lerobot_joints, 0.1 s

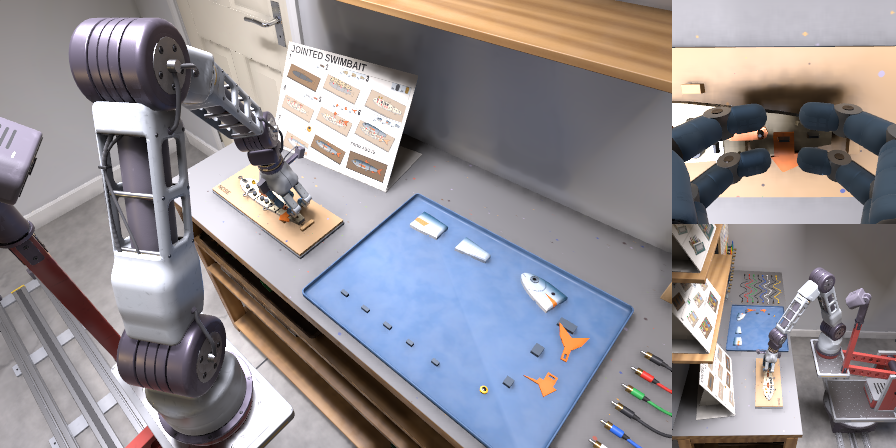R joints -32 20 123 -12 28 131, 734 233 45, 19 0 -98, 2 -100 0, 21, tips 18 -19 130, 18 18 131, -18 17 130, -18 -18 130. Torso joints 303. Base. Camera 290 -466 806, 44 54 -72, 70 -71 -9
{"j1.pos": -31.8, "j2.pos": 20.0, "j3.pos": 123.1, "j4.pos": -11.8, "j5.pos": 28.1, "j6.pos": 130.6, "grip.pos": 17, "thumb_x.pos": 18.4, "thumb_y.pos": -18.6, "thumb_z.pos": 130.4, "index_x.pos": 18.4, "index_y.pos": 18.2, "index_z.pos": 130.9, "middle_x.pos": -18.4, "middle_y.pos": 17.1, "middle_z.pos": 130.5, "ring_x.pos": -18.4, "ring_y.pos": -17.8, "ring_z.pos": 130.4, "t1.pos": 303.2, "forward.pos": 0.0, "left.pos": 0.0, "turn_left.pos": 0.0}

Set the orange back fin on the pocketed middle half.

{"j1.pos": -29.2, "j2.pos": 16.8, "j3.pos": 122.9, "j4.pos": -8.8, "j5.pos": 32.0, "j6.pos": 125.1, "grip.pos": 16, "thumb_x.pos": 18.4, "thumb_y.pos": -17.6, "thumb_z.pos": 130.4, "index_x.pos": 18.4, "index_y.pos": 18.9, "index_z.pos": 130.9, "middle_x.pos": -18.4, "middle_y.pos": 17.4, "middle_z.pos": 130.6, "ring_x.pos": -18.4, "ring_y.pos": -18.2, "ring_z.pos": 130.3, "t1.pos": 303.2, "forward.pos": 0.0, "left.pos": 0.0, "turn_left.pos": 0.0}
